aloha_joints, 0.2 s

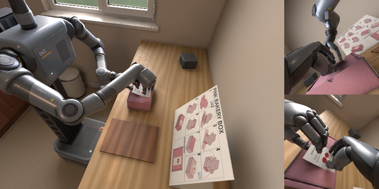R joints 63 22 -56 80 83 -64 -26, 566 119 944, -6 1 -100, 6 100 1, 30, tips 17 23 124, 26 70 125, 6 69 125, -15 70 121. L joints 3 44 -55 120 -64 -63 97, 498 111 957, 77 4 -63, -63 -4 -77, 21, tips 18 -26 123, 25 -64 125, 6 -64 124, -14 -64 121. Torso joints 685. Base. Camera 686 -508 1605, -15 65 -74, 96 26 3
[0.050, 0.770, -0.957, 2.088, -1.125, -1.105, 1.687, 0.22, 0.018, -0.026, 0.123, 0.025, -0.064, 0.125, 0.006, -0.064, 0.124, -0.014, -0.064, 0.121, 1.098, 0.379, -0.980, 1.396, 1.446, -1.124, -0.462, 0.31, 0.017, 0.023, 0.124, 0.026, 0.070, 0.125, 0.006, 0.069, 0.125, -0.015, 0.070, 0.121, 0.685, 0.000, 0.000, 0.000]

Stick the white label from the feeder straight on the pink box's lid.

[0.051, 0.770, -0.956, 2.087, -1.121, -1.104, 1.686, 0.19, 0.017, -0.028, 0.123, 0.025, -0.064, 0.125, 0.006, -0.063, 0.124, -0.014, -0.064, 0.121, 1.097, 0.375, -0.984, 1.385, 1.449, -1.128, -0.465, 0.33, 0.017, 0.023, 0.123, 0.026, 0.071, 0.125, 0.006, 0.072, 0.126, -0.015, 0.071, 0.121, 0.684, 0.000, 0.000, 0.000]
